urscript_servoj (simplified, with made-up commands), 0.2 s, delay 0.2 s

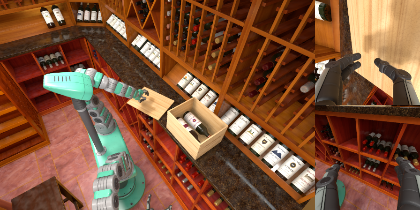R joints 98 13 10 27 27 29 -67, 197 -557 918, 79 50 -35, 56 -82 9, 126, tips 0 -75 146, 12 74 147, -12 74 147. L joints -35 -8 -3 35 -43 16 84, 428 179 1106, 61 29 -74, -67 -29 -68, 30, tips 0 24 145, 12 -23 146, -12 -23 147. Camera 35 -849 2206, 30 60 -74, 90 -44 0
right: servoj([1.7031, 0.2325, 0.1785, 0.4785, 0.4645, 0.5001, -1.1754])
right: rq_move(0)
right: set_thumb([0.000, -0.075, 0.146])
right: set_index([0.012, 0.074, 0.147])
right: set_middle([-0.012, 0.074, 0.147])
left: servoj([-0.6110, -0.1363, -0.0569, 0.6162, -0.7462, 0.2718, 1.4574])
left: rq_move(194)
left: set_thumb([0.000, 0.024, 0.145])
left: set_index([0.012, -0.023, 0.146])
left: set_middle([-0.012, -0.023, 0.147])

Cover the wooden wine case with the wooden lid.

left: servoj([-0.9815, -0.1168, -0.1554, 0.6130, -0.6122, 0.3320, 1.7062])
left: set_thumb([0.000, 0.025, 0.145])
left: set_index([0.012, -0.022, 0.146])
left: set_middle([-0.012, -0.023, 0.146])
